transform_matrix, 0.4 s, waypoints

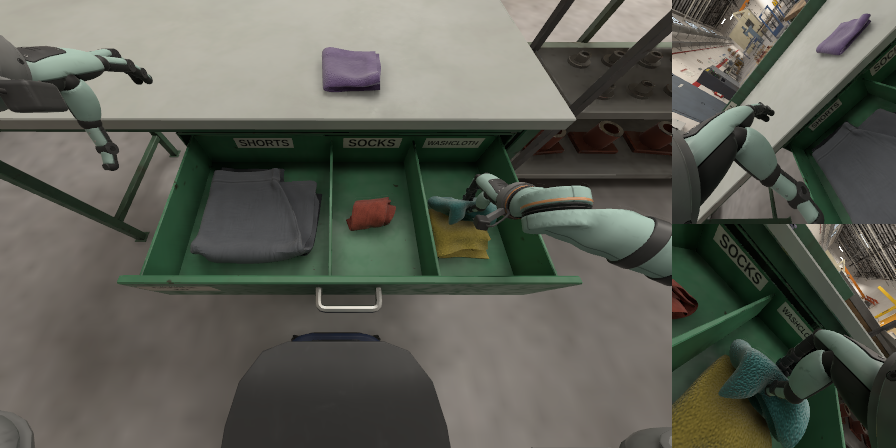R 518 -311 96, 13 0 -99, 99 0 13, 11, tips 11 17 105, 18 40 105, 3 41 107. L 491 266 336, 9 0 -100, -100 -2 -9, 81, tips 13 31 89, 18 -110 90, 3 -110 91. Base. Head 0 45. Camera 244 0 550, 42 0 -91, 0 -100 0
right matrix: 0.001 0.992 0.125 0.518 1.000 -0.001 -0.002 -0.311 -0.002 0.125 -0.992 0.096; gripper: 0.011; thumb: 0.011 0.017 0.105; index: 0.018 0.040 0.105; middle: 0.003 0.041 0.107
left matrix: 0.020 -0.995 0.093 0.491 -1.000 -0.019 0.001 0.266 0.001 -0.093 -0.996 0.336; gripper: 0.081; thumb: 0.013 0.031 0.089; index: 0.018 -0.110 0.090; middle: 0.003 -0.110 0.091
base: 0.000 0.000 0.000
head: -0.001 0.785

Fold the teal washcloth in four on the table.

right matrix: 0.001 0.997 0.082 0.506 1.000 -0.001 -0.002 -0.311 -0.001 0.082 -0.997 0.081; gripper: 0.000; thumb: 0.018 0.062 0.083; index: 0.014 0.014 0.088; middle: 0.005 0.025 0.097
left matrix: 0.019 -0.995 0.093 0.491 -1.000 -0.019 0.001 0.266 0.001 -0.093 -0.996 0.336; thumb: 0.012 0.032 0.089; middle: 0.004 -0.110 0.091
